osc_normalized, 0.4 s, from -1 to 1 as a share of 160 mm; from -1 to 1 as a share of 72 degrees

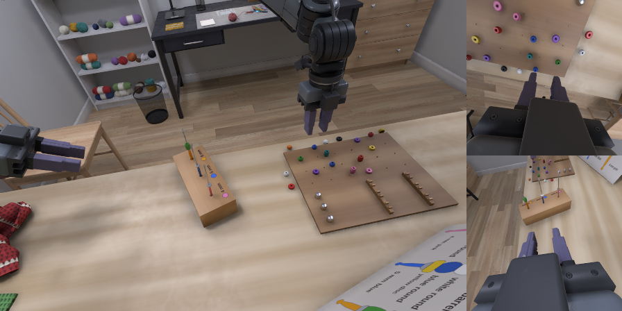R 210 -226 191, 7 85 -52, 100 -7 0, 30. L 233 321 112, 0 -1 -100, -9 -100 1, 29. Base. Camera 648 17 512, -70 14 -70, 29 95 -10

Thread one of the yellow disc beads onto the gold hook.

[0.000, 0.000, 0.000, 0.000, 0.000, 0.000, 0.35, 0.137, 0.532, -0.194, -0.001, 0.000, 0.020, 0.39, 0.000, 0.000, 0.000]
